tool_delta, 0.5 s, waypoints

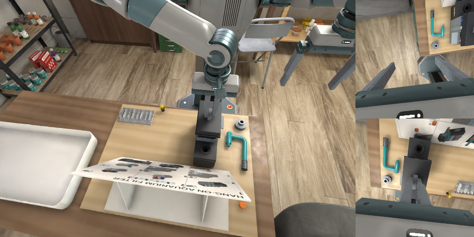R 89 525 379, 0 100 0, -99 0 17, 13. L 377 413 403, 0 100 0, -99 0 16, 128. Base. Camera 696, -4 82 57, 100 5 0

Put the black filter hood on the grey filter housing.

R500502528500499500487 L500500500500500500500 B500500500
